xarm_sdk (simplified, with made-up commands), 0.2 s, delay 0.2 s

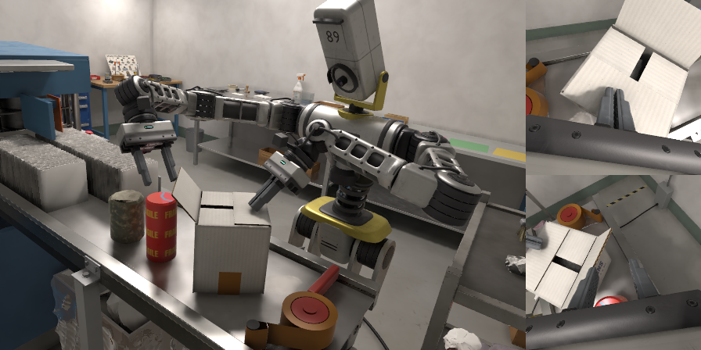R 604 -144 240, 13 67 -73, 98 -20 0, 46. L 458 4 190, 62 -29 -73, -42 -91 1, 3. Base. Camera 1035 467 541, -74 -58 -36, -64 76 10
right.set_servo_cartesian([603.8, -144.1, 239.7, -179.9, -43.3, 78.5])
right.set_gripper_position(355)
left.set_servo_cartesian([458.4, 3.6, 189.8, 179.3, -43.0, -24.5])
left.set_gripper_position(21)
base.move(0.0, 0.0, 0.0)

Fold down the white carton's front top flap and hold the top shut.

right.set_servo_cartesian([560.4, -87.8, 229.0, -179.7, -44.8, 89.8])
right.set_gripper_position(356)
left.set_servo_cartesian([460.7, 6.5, 181.3, 179.6, -41.9, -24.3])
left.set_gripper_position(50)
